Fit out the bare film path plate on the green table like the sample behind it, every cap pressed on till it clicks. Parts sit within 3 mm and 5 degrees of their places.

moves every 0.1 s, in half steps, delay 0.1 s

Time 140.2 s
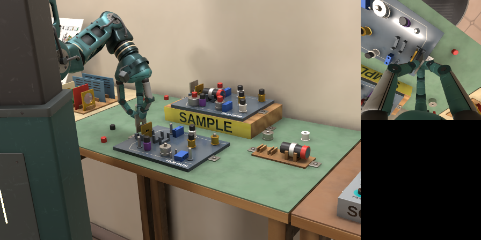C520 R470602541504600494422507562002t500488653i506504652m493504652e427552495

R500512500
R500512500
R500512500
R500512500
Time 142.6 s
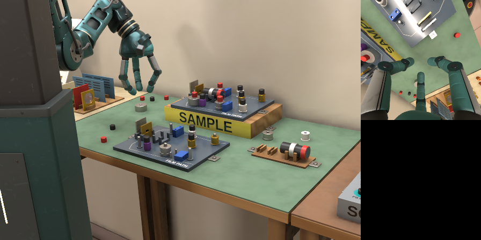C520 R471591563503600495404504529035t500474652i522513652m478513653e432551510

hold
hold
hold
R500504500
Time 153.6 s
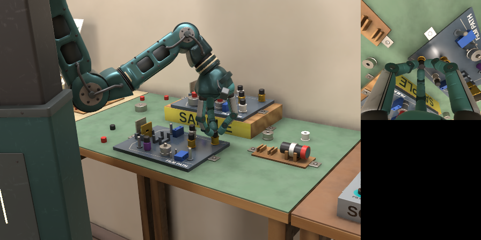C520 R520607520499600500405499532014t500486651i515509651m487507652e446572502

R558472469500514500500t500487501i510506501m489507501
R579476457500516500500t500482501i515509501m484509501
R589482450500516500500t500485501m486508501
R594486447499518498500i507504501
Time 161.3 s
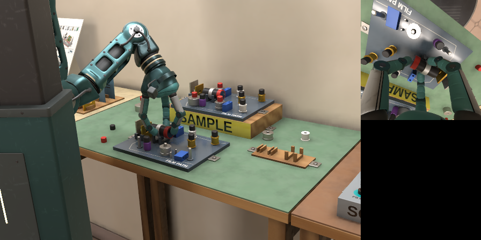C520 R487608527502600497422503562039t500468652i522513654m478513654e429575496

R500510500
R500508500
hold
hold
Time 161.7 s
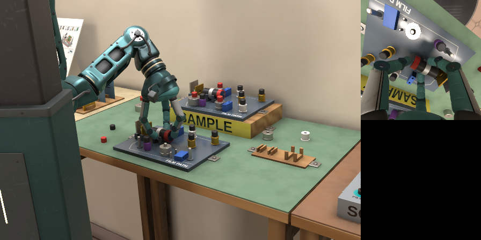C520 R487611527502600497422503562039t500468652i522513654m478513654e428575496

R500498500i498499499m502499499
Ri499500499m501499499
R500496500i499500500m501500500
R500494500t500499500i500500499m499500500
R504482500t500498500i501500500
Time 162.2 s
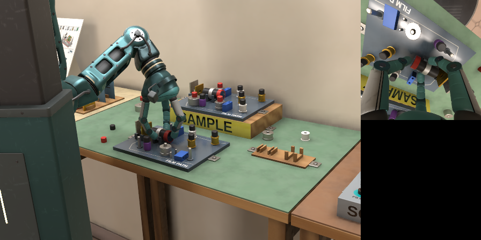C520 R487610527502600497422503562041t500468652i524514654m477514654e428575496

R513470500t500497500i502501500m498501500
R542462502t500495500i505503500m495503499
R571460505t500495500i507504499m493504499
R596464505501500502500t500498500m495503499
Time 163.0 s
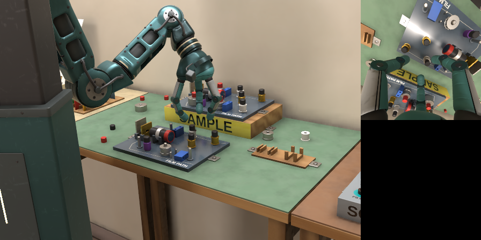C520 R513599529501600498422502562054t500464652i530517653m470517653e448571508

R617502505
R615510506502500499500
R610518506
R596528505502500499500
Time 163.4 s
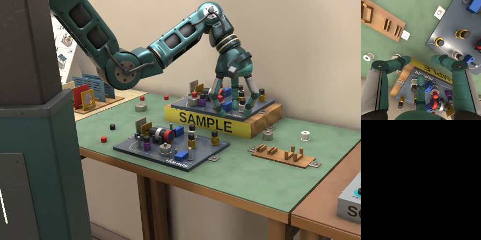C520 R537599530500600499422501562053t500465652i530517653m470517653e466562513

R580536505
R555542504
R531542503
R513534502
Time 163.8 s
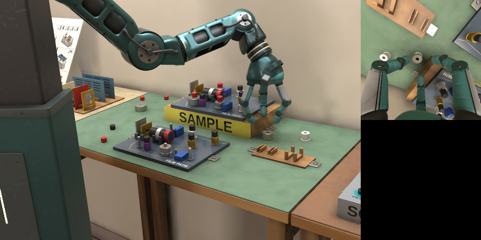C520 R554606530499600500422500562053t500465652i530517653m470517653e479553516

R505522502
R500512500500500500500
hold
hold
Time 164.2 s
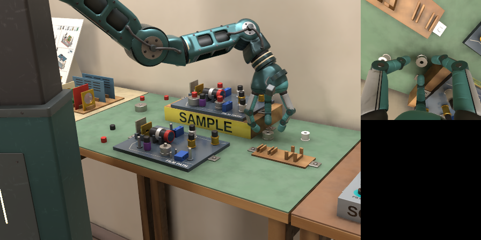C520 R556611531500600500422500562053t500465652i530517653m470517653e481551516

hold
R498504501t500505500i495497500m505497500
R497510499
R497516499t500505500i495497500m505497500
R497518499t500505500i495497500m505497500
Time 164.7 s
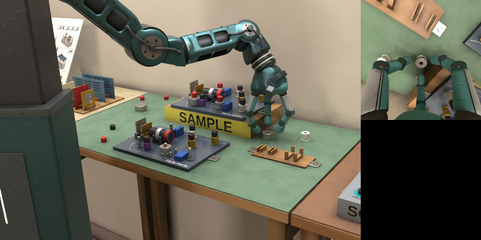C520 R555612531500600500422500562046t500469652i527516653m473516653e481551516

R497518499t500505500i495497500m505497500
R498516501t500505500i495497500m505497500
R500512500t500505500i495497500m505497500
R500508500t500505500i495497500m505497500
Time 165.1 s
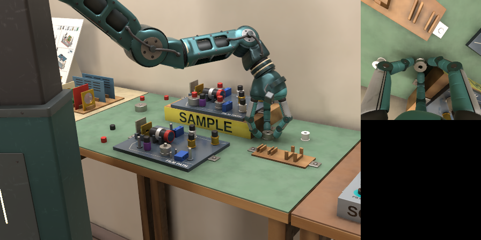C520 R555616530500600500422500562034t500475652i522513653m478513653e481552516

Rt500505500i495497499m505497499
Rt500501500i497498499m501499499
Rt500503498i495497497m505497497
Rt500506497i491495496m510494496
R500498500t500509496i488493494m513493494
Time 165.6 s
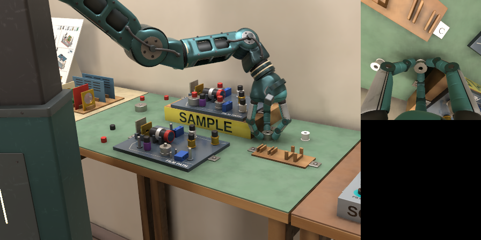C520 R555617530500600500422500562027t500478652i518510652m481511653e481551516

R500486500500498500500
R497470499500496500500i489494495
R487448498500490500500
R472430495500482500500
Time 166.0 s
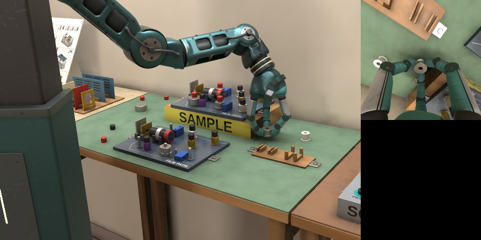C520 R555613530500600500420500560025t500479652i517510652m482510653e480552516

R447428490500472500500
R426436490500466500500
R414452492500464500500
R410466497501462502500
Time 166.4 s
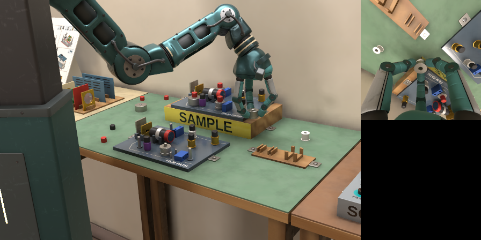C520 R543599529501600500410501543025t500479652i518510652m482510653e470560512

R408482502499462503500
R408490507499462503500
R407498514501462502500
R408502520501464502500
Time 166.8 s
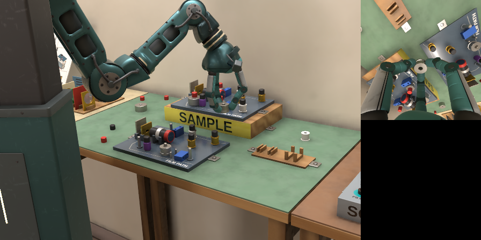C520 R524595529500600500401500517025t500479652i518510652m482510653e456569508

R411508528500464500500
R415514532498464501500
R420518537499464503500
R427522537501464502500
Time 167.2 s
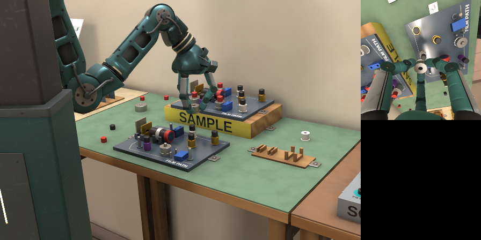C520 R507597534501600499400501494025t500479652i518510652m482510653e441573503

R439524535501468502500
R452524528501474502500
R468520522501480502500
R480520513500484500500
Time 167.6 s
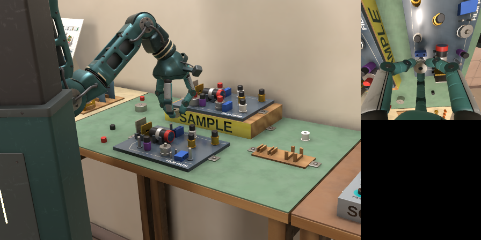C520 R493602541500600499405500469025t500479652i518510652m482510653e432575499

R490516507500490500500
R496514502
R500508500503498501500
hold
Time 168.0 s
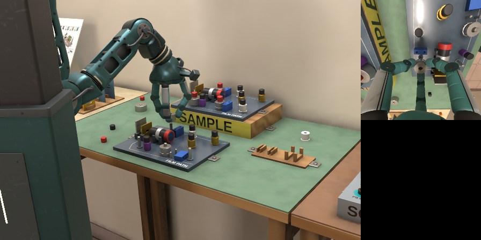C520 R491605543500600499407500463025t500479652i518510652m482510653e430575497

R500498500500500500500
hold
hold
R500502500i490493495m511492494
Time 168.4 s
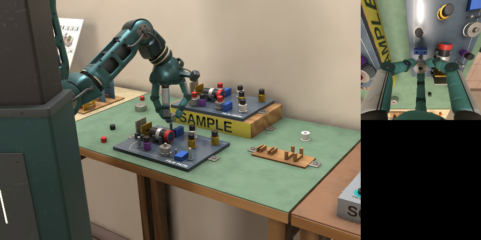C520 R491605543500600500407500463025t500479652i518510652m482510653e430575497

R500504500i490493495m511492494
R500508500i490493495m511492494
R500510500i490493495m510492495
R500512500i490493495m510492495
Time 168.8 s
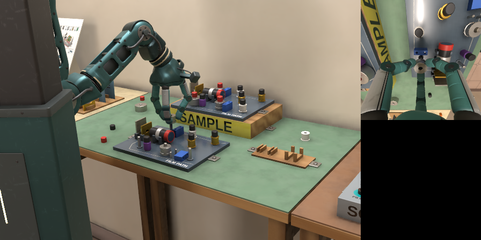C520 R491606543500600500407500463025t500479652i518510652m482510652e430575497

R500512500i490493495m510492495
R497512499i490493495m510492495
R500512500i490493495m510492494
R500512500i490493495m510492494
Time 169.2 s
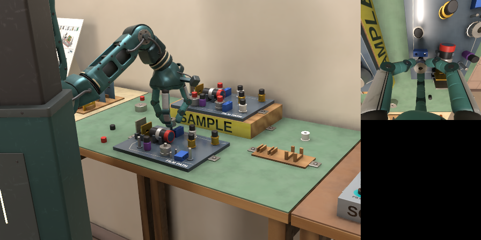C520 R491609543500600500407500463025t500479652i517510652m482510652e429575496

R500512500i490493495m510492494
R500512500i490493495m510492495
R500510500i490493495m510492495
R500510500i490493495m510492495
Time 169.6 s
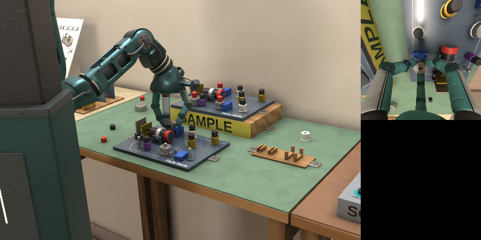C520 R491611543500600500407500463025t500479652i517510652m482510652e428575495

R500512500i490493495m510492495
R500512500i490493495m510492495
R500510500i490493495m510492495
R500506500i490493495m510492495
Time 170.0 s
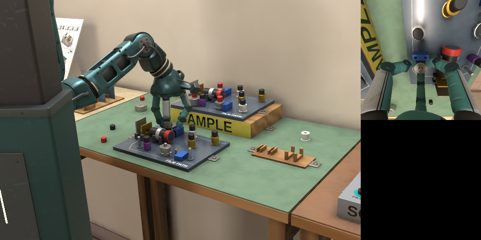C520 R491614543500600500407500463025t500479652i518510652m482510652e427575495

Rt500509496i490493495m510492495
Ri490493495m510492495
Ri490493495m510492495
Rt500505498i494495497m507495497
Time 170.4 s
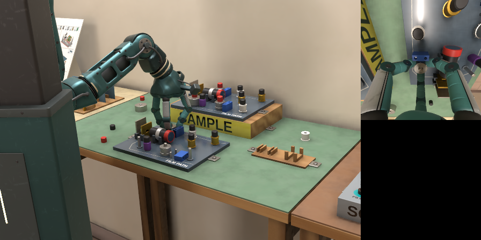C520 R491614543500600500407500463025t500479652i518510652m482510652e427575495

Rt500501499i498499499m502499499
R498500501t500499500i501500500m499500500
R498498501t500499500i501501500m499501500
R498494501t500498500i502501500m498501500
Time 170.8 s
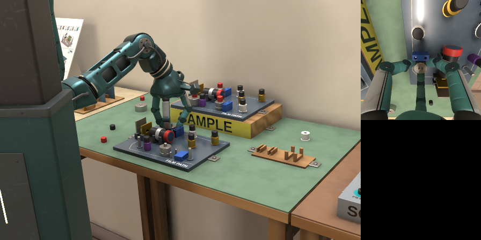C520 R491614543500600500407500463028t500477652i519511653m481511652e427575495

R498482501t500498500i502501500m498501500
R499472503500504500500t500493500i507504500m493504500
R502470504500516500500t500489500i510506500m490506500
R504474507500526500500t500491500
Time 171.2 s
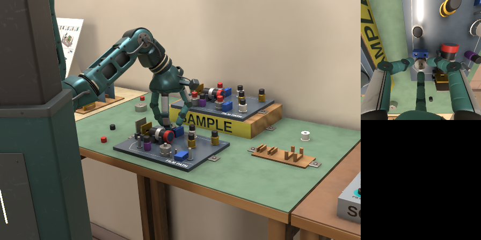C520 R491610543500600500406500465037t500473652i523513653m478513652e428575495

R503476510500534500500i505503500
R504474512500538500500
R504476512500538500500
R505480513500538500500
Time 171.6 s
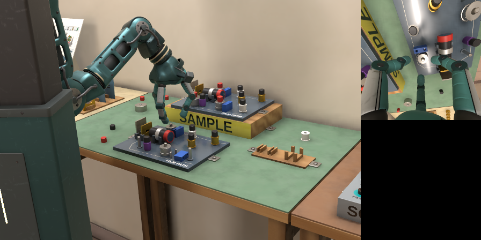C520 R491604545500600500401500489052t500466652i529517653m470517653e432575499

R505484513500538500500
R504486512500538500500
R503492510500534500500
R502500508498528501500
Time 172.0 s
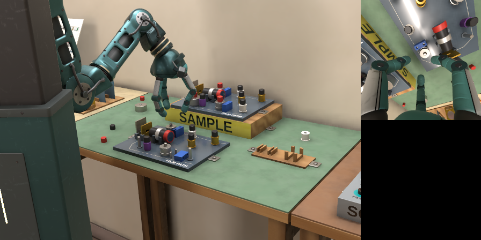C520 R492601548500600500401500517052t500466652i529517653m470517653e436574505

R500508504498518501500
R501510502500510500500
hold
R500502500
